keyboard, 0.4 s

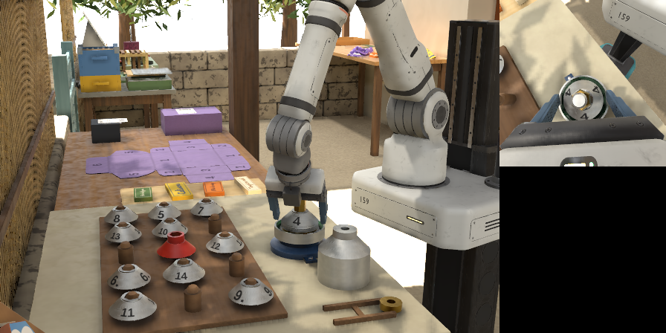R 101 446 1210, 14 87 48, 96 0 -28, 89. Camera 511, 0 27 96, 100 1 0

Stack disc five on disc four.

> a20 r75 w9 q1
